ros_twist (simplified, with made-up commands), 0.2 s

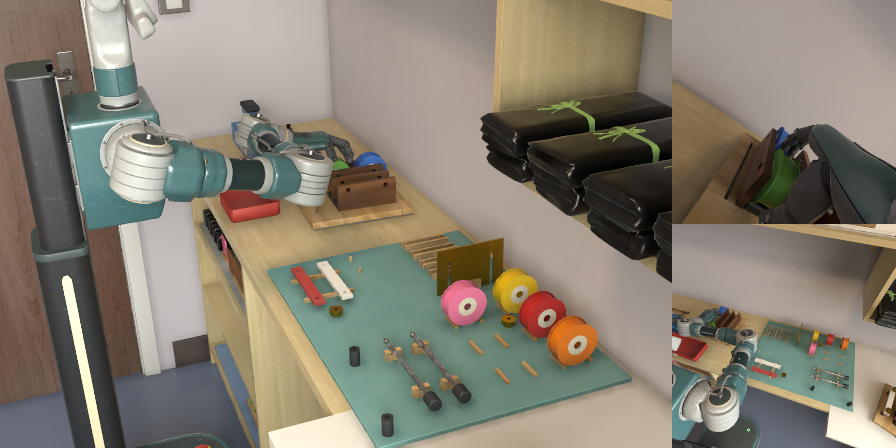R 537 247 82, 47 -1 -88, 88 -6 47, 80, tips 15 -1 124, 24 94 126, 6 94 125, -10 40 59, -22 41 53. Base. Camera -56 -1569 833, 28 86 -43, 94 -33 -4

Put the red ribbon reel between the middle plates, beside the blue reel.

twist: {linear: {x: -0.027, y: -0.032, z: 0.109}, angular: {x: 0.00, y: 0.00, z: 0.00}}
gripper: {position: 0.082}
thumb: {thumb_x: 0.000, thumb_y: 0.000, thumb_z: 0.000}
index: {index_x: 0.000, index_y: 0.009, index_z: 0.000}
middle: {middle_x: 0.000, middle_y: 0.008, middle_z: 0.000}
ring: {ring_x: 0.000, ring_y: 0.000, ring_z: 0.000}
little: {little_x: -0.001, little_y: -0.005, little_z: 0.011}
cmd_vel: {linear: {x: 0.000, y: 0.000}, angular: {z: 0.00}}
